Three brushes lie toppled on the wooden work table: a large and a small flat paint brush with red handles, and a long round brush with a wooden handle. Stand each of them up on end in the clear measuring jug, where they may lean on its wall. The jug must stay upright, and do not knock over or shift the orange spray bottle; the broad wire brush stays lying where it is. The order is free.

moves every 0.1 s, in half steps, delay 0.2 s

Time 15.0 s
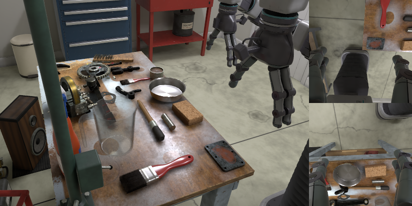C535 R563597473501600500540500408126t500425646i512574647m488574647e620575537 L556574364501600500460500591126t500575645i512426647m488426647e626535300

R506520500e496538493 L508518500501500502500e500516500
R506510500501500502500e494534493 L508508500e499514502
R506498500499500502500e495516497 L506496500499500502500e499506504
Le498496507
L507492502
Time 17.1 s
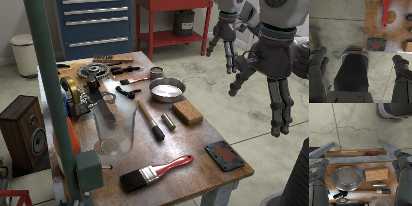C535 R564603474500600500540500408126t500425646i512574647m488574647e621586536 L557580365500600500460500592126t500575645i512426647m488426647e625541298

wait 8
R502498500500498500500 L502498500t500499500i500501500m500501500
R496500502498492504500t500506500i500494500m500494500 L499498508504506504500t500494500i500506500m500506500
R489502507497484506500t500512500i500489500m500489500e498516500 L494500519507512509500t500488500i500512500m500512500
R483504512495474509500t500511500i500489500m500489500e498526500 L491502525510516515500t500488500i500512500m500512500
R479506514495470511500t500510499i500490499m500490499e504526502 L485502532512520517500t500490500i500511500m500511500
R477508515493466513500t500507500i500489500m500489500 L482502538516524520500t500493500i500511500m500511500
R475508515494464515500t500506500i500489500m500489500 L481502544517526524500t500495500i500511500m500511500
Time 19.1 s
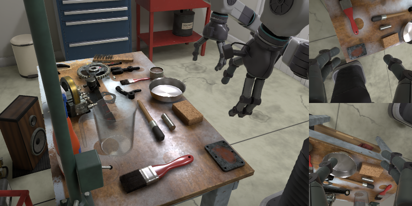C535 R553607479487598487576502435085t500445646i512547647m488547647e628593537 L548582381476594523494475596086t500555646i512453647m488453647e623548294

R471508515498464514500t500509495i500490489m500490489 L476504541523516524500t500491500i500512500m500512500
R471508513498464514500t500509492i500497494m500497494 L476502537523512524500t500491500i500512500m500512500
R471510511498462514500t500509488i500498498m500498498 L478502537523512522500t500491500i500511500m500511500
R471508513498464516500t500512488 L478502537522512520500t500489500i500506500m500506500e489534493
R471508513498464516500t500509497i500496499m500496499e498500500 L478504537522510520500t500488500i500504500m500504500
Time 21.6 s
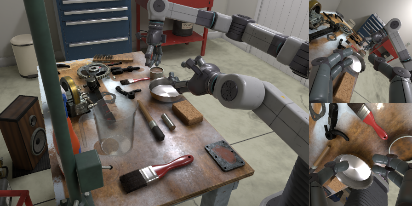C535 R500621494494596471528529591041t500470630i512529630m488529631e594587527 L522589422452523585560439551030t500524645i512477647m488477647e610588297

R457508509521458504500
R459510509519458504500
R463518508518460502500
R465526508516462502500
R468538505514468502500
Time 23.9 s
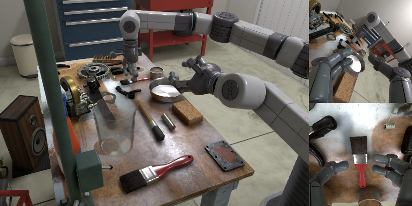C535 R479638499500600499462501592041t500470630i512529630m488529631e574582511 L523588422452523585560439551030t500524645i512477647m488477647e610589297

R504506496500496500500
R504508498
R504508500
R504508500
R504506500
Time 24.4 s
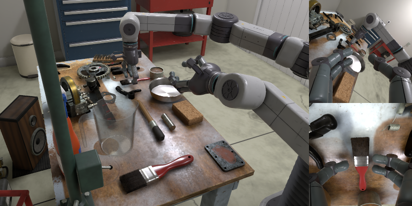C535 R479641498500600500460500592041t500470630i512529630m488529631e573583511 L523588422452523585560439551030t500524645i512477647m488477647e610589297

R502506500
R502506498
R504506498
R504496500
Rt500499500i500500501
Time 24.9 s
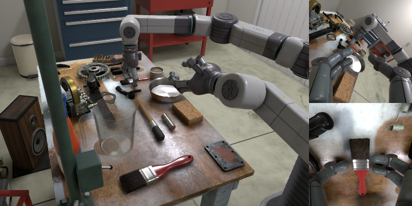C535 R479643498500600500460500592041t500471629i512529630m488529630e573583511 L523588422452523585560439551030t500524645i512477647m488477647e610589297

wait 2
Rm500501501
hold
R504496498t500504500i500498500m500498500
Rt500506500i500495500m500495500
hold
Ri500495500m500495500
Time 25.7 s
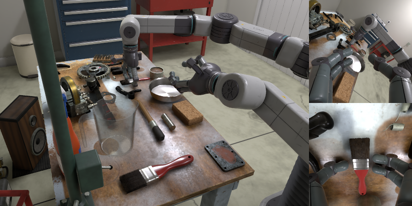C535 R479643498500600500460500592041t500470629i512529630m488529630e574583511 L523588422452523585560439551030t500524645i512477647m488477647e610589297

Rt500502500i500495500m500495500
Ri500495500m500495500
Rt500502500i500495500m500495500
Rt500498500i500500501m500500501
R502498500t500501499i500500499m500499499
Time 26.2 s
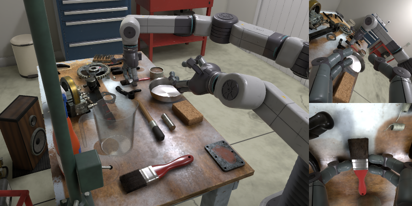C535 R479643498500600500460500592028t500476629i512521630m488522630e574583511 L523588422452523585560439551030t500524645i512477647m488477647e610589297

Rt500502498i500499499m500499499
hold
Rt500504499i500497500m500497500
hold
R504498498
hold
Ri500497499m500497499
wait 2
R504486500
R504470500
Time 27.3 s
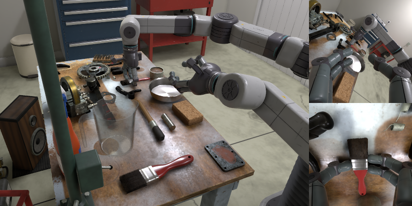C535 R479643498500600500460500592026t500476629i512520630m488520630e573583511 L523588422452523585560439551030t500524645i512477647m488477647e610589297

R504452498
R505440493 L504498502502500500500
R508430483496500504500 L502502504504500500500
R511422469493502507500 L501504506506500497500
R518424448489506511500 L503504506
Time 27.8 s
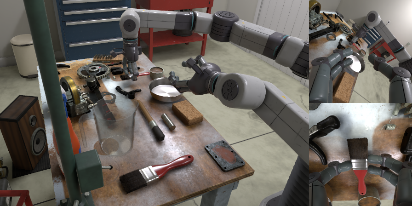C535 R479635498500600500460500592026t500476629i512520630m488520630e574581511 L523588422452523585560438551030t500524645i512477647m488477647e610589297

R526424427484508518500 L503502506504500498500
R529420414475510527500 L502502504
R528416410468510534500 L502500504502498500500
R528410408464510538500 L501500506
R530410408462510538500 L499500508
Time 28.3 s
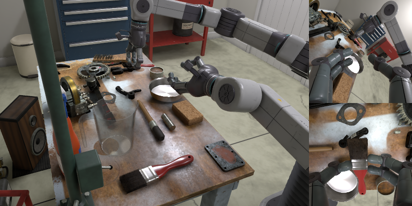C535 R484615482485598486464508593026t500476629i512520630m488520630e581579518 L522590424453521586559435548030t500524645i512477647m488477647e609592298

R536418404464508538500 L497500512
R540432405469506534500 L496502517
R542444409475502529500 L492502521
R541458419482500522500 L491502525
R536468430486500516500 L487504530e488490536
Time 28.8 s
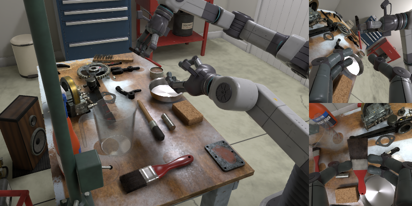C535 R492593456451577460466526590026t500476629i512520630m488520630e593585526 L521591427452520585559435549030t500524645i512477647m488477647e608594302

R530474440491500511500 L486506534
R522482459495500507500 L487504530
R515488474 L491504525
R511494487498498500500 L496500515
hold
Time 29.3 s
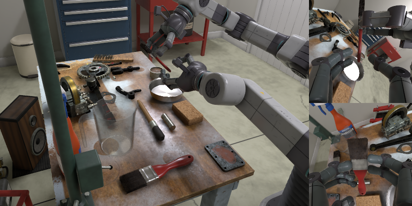C535 R501585439441565452463531587026t500476629i512520630m488520630e595587527 L516593435452520585559435548030t500524645i512477647m488477647e605593310

hold
R502496498
hold
hold
hold
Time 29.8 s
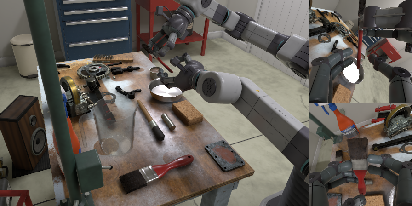C535 R502584437442564451462532587026t500476629i512520630m488520630e595586527 L515593437452520585558435549030t500524645i512477647m488477647e604593312

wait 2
L502500500t500496500i500505500m500505500
L500504500
Lt500496500i500505500m500505500
Lt500496501i500505500m500505500
Lt500496501i500505500m500505500
Lt500495500i500505500m500505500
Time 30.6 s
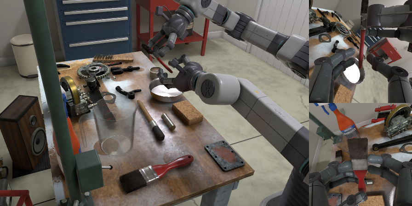C535 R502584437442564451462532587026t500476629i512520630m488520630e595586527 L514594437452520585558435549021t500520645i512482647m488482647e604593313

Lt500494500i500506500m500506500
Lt500494500i500506500m500506500
Lt500495500i500506500m500506500
Li500506500m500506500
Lt500497499i500502499m500502499
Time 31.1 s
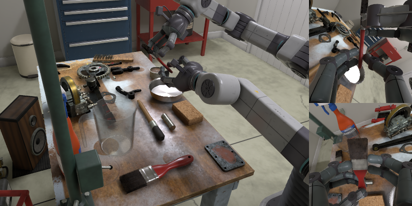C535 R502584437442564451462532587026t500476629i512520630m488520630e595586527 L514594437452520585558435549007t500513646i512489647m488489647e604593313

Lt500492496i500504497m500505497
Lt500488494i500507496m500507496
Lt500488494i500508496m500508496
Lt500489495m500509496
hold
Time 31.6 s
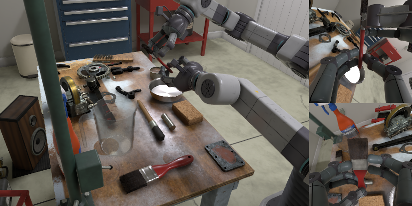C535 R502584437442564451462532587026t500476629i512520630m488520630e595586527 L514594437452520585558435549004t500511645i512490647m488490647e604593313

hold
Rt500501502i500500502m500499502
R502496500t500492510i500511511m500511511
Rt500472518i500532518m500532518
Rt500459515i500543515m500543515
Rt500459506i500539506m500539506
Rt500474499
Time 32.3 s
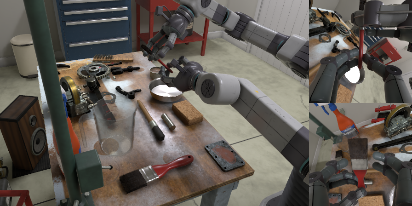C535 R502584437442564451462532587062t500460644i512539645m488539645e595586527 L514594437452520585558435549004t500511645i512490646m488490646e604593313

Ri500511498m500512498
Rt500495498i500507498m500507498
Rt500498499i500505499
R506484501t500505499i500495499m500495499
R515464508500502500500t500511500i500488500m500488500
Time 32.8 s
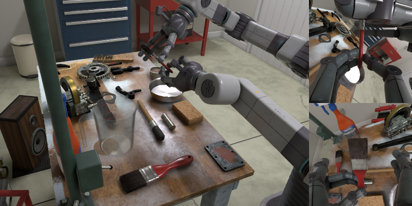C535 R502584437442564451462532587126t500426645i512573647m488573647e595586527 L514594437452520585558435549004t500511645i512490646m488490646e604593313

R519452508500504498500t500513500m500488500 L506496497496498502500
R516452500498506496500t500511500i500489500m500489500 L503496492493494507500
R511462491496506496500t500507500i500489500m500489500 L501496488489490509500
R506476485496506496500t500505500i500489500m500489500 L500498486485488510500e501526506
R502484484496506496500t500505500i500489500m500489500 L500496484481486512500e501534510
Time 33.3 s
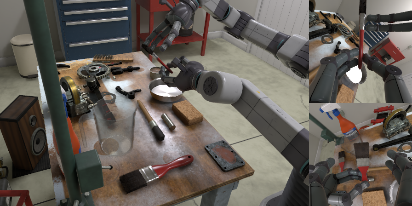C535 R505575438441565452466534588101t500440646i512559647m488558647e594585527 L514594436449522583559439553004t500511645i512490646m488490646e604594313

R502486486t500506500i500489500m500489500 L498496482478484517500e501536512
R502488486498504496500t500508500i500489500m500489500 L495496476474480519500e502536518
R502490486496504496500t500509500i500488500m500488500 L495496474472476519500e502534520
R500490486496504496500t500509500i500488500m500488500 L497494472468474522500e500526522
R501490490t500509500i500488500m500488500 L495498470466472524500e501522524
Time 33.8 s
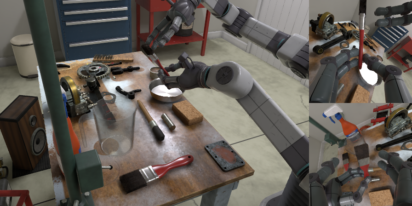C535 R505572434441565452471538588075t500449646i512542647m488542647e591581525 L512594430433531568556460573004t500511645i512490646m488490646e605603314

R499488490498502496500t500508500i500488500m500488500 L493496469465472526500e498506522
R499488490496502496500t500509500i500493500m500494500 L493498471465472526500e496490517
R499490490496504496500t500512500i500494500m500494500 L493498469462470524500
R499490492498504496500t500512500i500496500m500496500 L490498467462470524500
R499488492496502496500t500512500 L493498469465472526500
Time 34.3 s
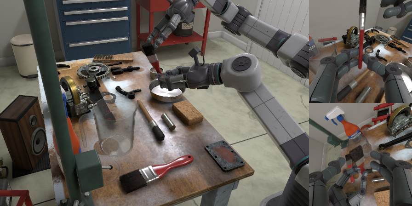C535 R504570432442566451475542587047t500462646i512527647m488527647e589579523 L510595421412531537538499592004t500511645i512490646m488490646e604605319

R499488492496504496500t500503499i500495499m500495499 L493500469465472526500e494480521
R497488492496506496500t500502500i500499500m500499500 L491500469464472524500e494476523
R497486490494506497500t500502500 L491498469464472524500e495480527
R494486485490508497500t500503500i500501500 L493500469464472524500e495486529
R490490479488510497500 L493500471466472524500e495488531
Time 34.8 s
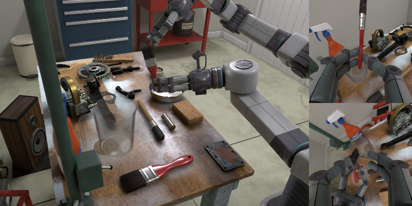C535 R503568430443566451480547586032t500473646i512522647m488522647e587576522 L506595412401517503509537592004t500511645i512490646m488490646e603600324

R487504471490512497500 L493498477474478519500
R488522461492510497500 L496496486485488510500
R491532459494506499500
R495532468
R498522480 L504498500500500500500
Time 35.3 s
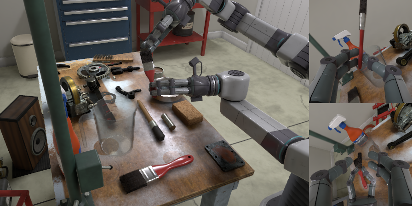C535 R499571422441564450489555583030t500475645i512523647m488523647e584574519 L504595406402500482485558580004t500511645i512490646m488490646e602596329

hold
hold
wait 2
L502496498
L500496496
hold
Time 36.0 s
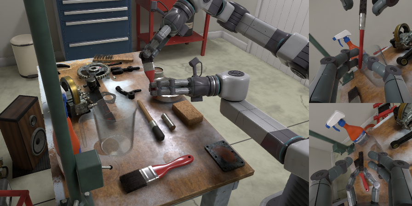C535 R498575419441563450490555583030t500475645i512523647m488523647e583574518 L504595406402500482485558580004t500511645i512490646m488490646e602596329

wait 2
Rt500505500i500495500m500495500
hold
Rt500505500i500495500m500494500
Rt500505500i500495500m500494500
Rt500505500i500495500m500494500
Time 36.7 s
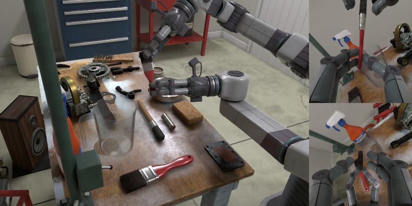C535 R498575419441563450490555583024t500479645i512520647m488520647e583574518 L504595405402500482485558580004t500511645i512490646m488490646e602596329

Rt500505500i500495500m500494500
Rt500505500i500495500m500494500
Rt500505500i500495500m500494500 Lt500490496i500509496
Rt500505500i500495500m500494500
Rt500505500i500495500m500499500
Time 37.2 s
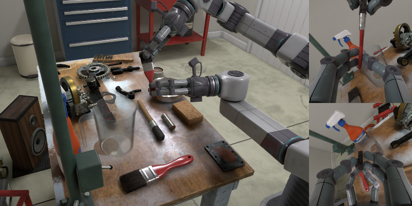C535 R498575419441563450490555583009t500486645i512513647m488512647e583574518 L504595405402500482485558580004t500511645i512490646m488490646e602596329

Rt500499500i500495500m500499499
Rt500502499i500499499m500496498
Rt500506497i500497498m500492497
Rt500511495i500495497m500491497
Rt500513495i500492497m500490496
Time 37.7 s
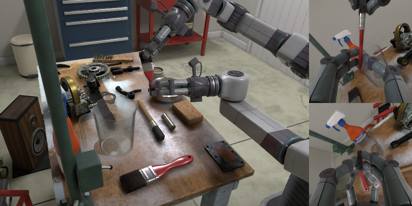C535 R498575419441563450490555583004t500487646i512508647m488510647e583574518 L504595405402500482485558580004t500511645i512490646m488491646e602596329

Rm500490496
Rt500511495
Rm500489496
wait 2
Lt500495498i500505498m500504498
Lt500501500i500501500m500501500
Li500499500m500499500
Lt500501500i500498500m500498500
Lt500502500i500498500m500498500
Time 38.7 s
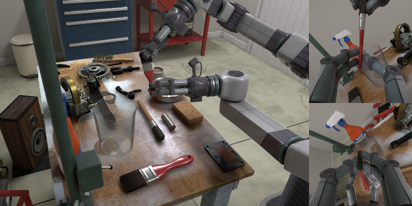C535 R498575419441563450490555583001t500490645i512508646m488509647e583574518 L504595405402500482485558580006t500512646i512490647m488490647e602596329

Lt500503500i500497500m500497500
Lt500508500i500492500m500492500
Lt500513500i500487500m500487500
Lt500517500i500483500m500483500
Li500486500m500486500
hold
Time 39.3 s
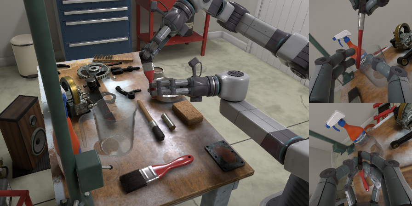C535 R498575419441563450490555583001t500490645i512508647m488508647e583574518 L504595405402500482485558580026t500523646i512479647m488480647e602596329

hold
hold
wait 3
R496496496 L518496500498500500500
R483496494502498502500 L542494501496502496500
R479494488505494506500 L558496498491508489500e502494466
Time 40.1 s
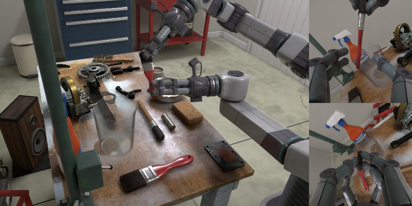C535 R498575419441563450490555583001t500490645i512508647m488508647e583574518 L504595405402500482485558580048t500533646i512468647m488468647e602596329

R480494486509490509500 L561502491479516478500e504482449
R482492484513488511500 L551504484469520473500e506476443
R484492482516486514500 L534504482464524470500e508472443
R483494478518484516500 L520508480464526468500e510468445
R483492476518482518500 L510506481466528469500e511466453
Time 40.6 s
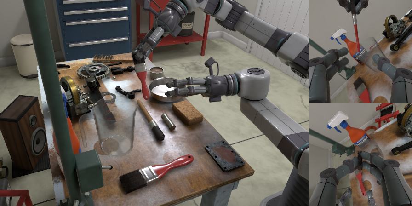C535 R492574415440563450479548585001t500490645i512508647m488508647e579571514 L518596404401515494507572569048t500533646i512468647m488468647e603591315

R479490474520482520500 L508506479468528469500e511466456
R477490470521482522500 L506506479471528471500e512468462
R474488469521484522500 L506504479471528473500e513468468
R475486471520484520500e472488467 L504504481473528475500e513468472
R477486474518486516500 L504506483477528476500e512472479
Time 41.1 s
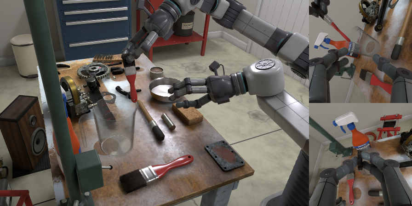C535 R486573409438561451460529587001t500490645i512508647m488508647e575568509 L520600400409540509540582542048t500533646i512468647m488468647e606584305

R481490478515488512500 L504506483479528478500
R488490481515490510500 L504504485480528480500
R490494485513490509500 L504504485480526480500
R493498487509492507500 L504506485482526480500
R493506491506494503500 L504506485484526482500
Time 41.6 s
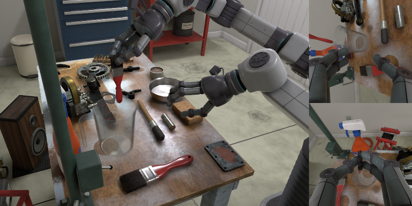C535 R480571402435560453446508584001t500490645i512508647m488508647e571564503 L521602396424562520564576510048t500533646i512468647m488468647e610576299

R497506492506496501500 L504506485484526482500
L504504485484526482500
R504496500500500502500 L505504487484526484500e497488512
L505504487482526484500
L505506487482528484500
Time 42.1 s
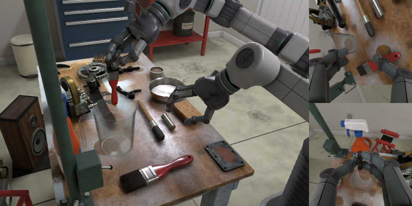C535 R478572400436561453442501581001t500490645i512508647m488508647e569563500 L522605392443578525576562482048t500533646i512468647m488468647e611572299

L505508487482528482500
L504508485482528482500
L505504487482528482500
L504506485480530480500
L502510486478532480500
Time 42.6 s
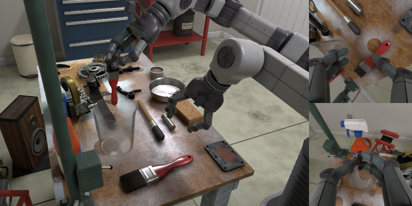C535 R478572400435560453442501581001t500490645i512508647m488508647e569563501 L523608389463590524576544453048t500533646i512468647m488468647e609570304

Ri500492496m500490496 L502514486478532480500
L502516484476532481500
L502524484476532481500
L502532486478530482500
L505542487482524486500
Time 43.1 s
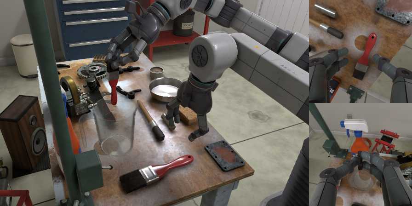C535 R478572400435560453442501581001t500490645i512508646m488508647e569563501 L524613385487598513564518425048t500533646i512468647m488468647e606569316

L505550491489516491500e492520533
L504540496494508497500
L502516498
hold
L504496498500500500500
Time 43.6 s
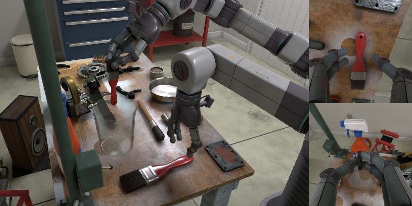C535 R478572400435560453442501581001t500490645i512508646m488508647e569564501 L524625382501600500549500413048t500533646i512468647m488468647e603573326

hold
L504498500
hold
R504498498 L504500498
R502514498502500500500 L506518497
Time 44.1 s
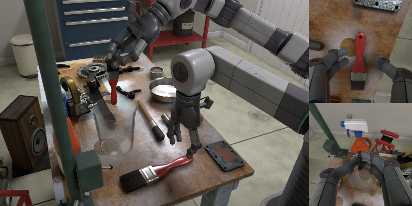C535 R478572400435560453442501581001t500490645i512508646m488508647e569564501 L524625382501600500549499413048t500533646i512468647m488468647e603573326

R500536496504500498500 L508538499
R495556492504500496500 L506548499
R491564489506500495500e482518486 L504546498
R487570487508500495500 L504536498
R484568486510500495500 L504522500
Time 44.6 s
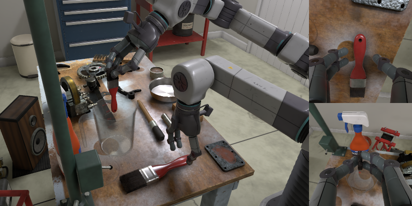C535 R477580399436562454442500581001t500490645i512508646m488508647e569565500 L525632382501600500549499413048t500533646i512468647m488468647e603577324

R486564485510500495500 L504508500
R488560485508500495500
R491552491506500497500 L504498498
R495546492504500498500
R497538494504500498500e486518485
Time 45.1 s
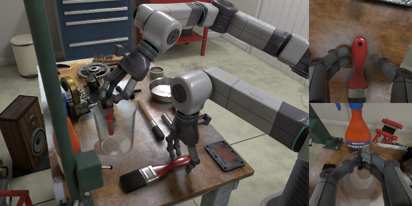C535 R473599396440569459442497581001t500490645i512508646m488508647e564567495 L525638382501600500549499413048t500533646i512468647m488468647e602580323

R500528496
R500522498
R502510500502500500500
R504504500
hold
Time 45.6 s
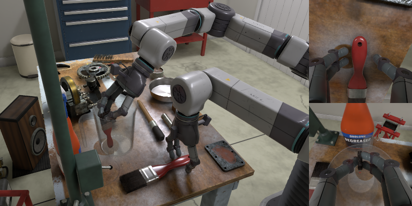C535 R471611395441571461441495581001t500490645i512508646m488508647e562570493 L525639382501600500549500413048t500533646i512468647m488468647e602580323

hold
hold
Rt500505498i500496498m500495498 Lt500495500i500505500m500505500
Rt500499500i500499500m500499500
Ri500501500m500501500 Lt500495500i500505500m500505500
Rt500499500i500502500m500502500 Lt500494500i500505500m500505500
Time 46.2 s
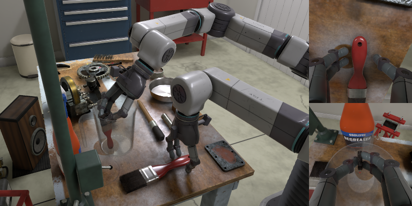C535 R471611395441571462441495581002t500489645i512508646m488508647e562570493 L525639382501600500549500413047t500532646i512469647m488469647e602580323

Rt500499500i500503500m500503500 Lt500494500i500505500m500505500
Rt500498500i500503500m500503500 Lt500494500i500505500m500505500
Rt500496500i500503500m500504500 Lt500494500i500505500m500505500
Rt500498499i500503500m500504499 Lt500494500i500505500m500505500
Rt500499500 Lt500499500i500501500m500505500
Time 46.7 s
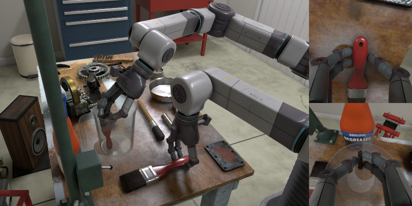C535 R471611395441571462441495581007t500487646i512511646m488511648e562570493 L525639382501600500549500413030t500523646i512476647m488477647e602580323

Lt500495498i500504499m500503499
Lt500486495i500511497m500509497
Lt500478491i500516494m500515494
Lt500478490i500518494m500516494
Lt500478490i500519493m500517493
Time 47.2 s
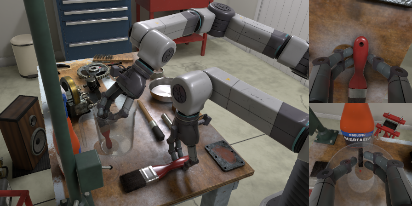C535 R471611395441571462441495581012t500485646i512514646m488515647e562570493 L525639382501600500549500413025t500521646i512478647m488479647e602580323

Rt500499499 Lm500517494
hold
hold
hold
R504450500t500494500i500506500m500505500 L504474500
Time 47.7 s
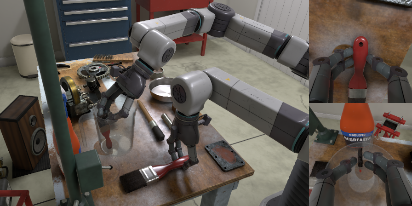C535 R471611395441571462441495581013t500484645i512514646m488515647e562570493 L525639382501600500549500413023t500520645i512478647m488480646e602580323

R507406507500506496500t500487500i500511500m500510500 L504448498502498500500e502478514
R519402530496520486500t500489501i500511500m500510500e505472493 L498422498508494499500e504470516
R532430555493536475500e508480503 L492408499518488496500e500474520
R534474569492548467500t500498500 L480412502533480488500e499488526
R534498571492554465500 L466412502547470485500e500492532
